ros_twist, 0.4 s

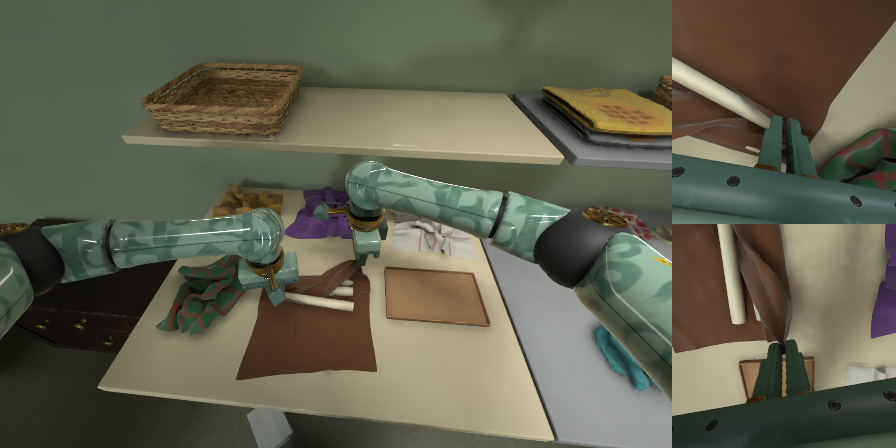R 499 -12 924, 0 0 -100, 99 17 0, 6. L 422 169 867, 0 0 -100, -27 96 0, 7. Base. Head 6 46. Camera 136 8 1406, 69 7 -72, 10 -100 0

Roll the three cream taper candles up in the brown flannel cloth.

right_twist: {linear: {x: -0.004, y: 0.021, z: -0.030}, angular: {x: 0.00, y: 0.00, z: 0.00}}
right_gripper: {position: 0.007}
left_twist: {linear: {x: 0.029, y: 0.047, z: -0.014}, angular: {x: 0.00, y: -0.01, z: -0.19}}
left_gripper: {position: 0.007}
cmd_vel: {linear: {x: 0.000, y: 0.000}, angular: {z: 0.000}}
head: {pan: 0.00, tilt: 0.00}
